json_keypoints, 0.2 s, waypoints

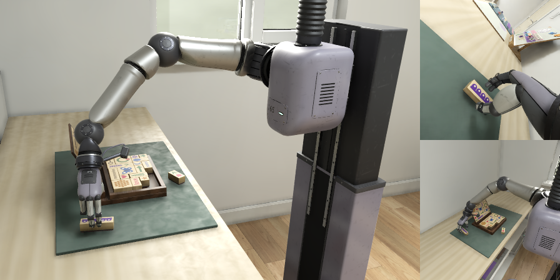R 577 -53 42, 0 0 -100, 27 96 0, 37, tips 13 15 105, 20 64 105, 6 64 105, -9 34 55. Base. Camera 702 812 580, -41 -84 -37, -90 43 3
{"arm": {"points": [576.7, -52.5, 162.3, 569.1, -79.7, 42.3, 584.2, -25.3, 42.3], "thumb": [12.8, 14.7, 104.6], "index": [19.9, 63.8, 105.1], "middle": [5.6, 63.9, 105.5], "ring": [-8.5, 34.0, 55.2]}, "base": [0.0, 0.0, 0.000]}

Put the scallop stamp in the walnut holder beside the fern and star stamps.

{"arm": {"points": [576.6, -52.4, 153.3, 569.0, -79.8, 33.3, 584.3, -25.1, 33.3], "thumb": [12.9, 15.3, 104.6], "index": [19.8, 63.8, 105.1], "middle": [5.6, 64.6, 104.7], "ring": [-8.5, 33.8, 54.9]}, "base": [-0.3, -0.1, 0.000]}
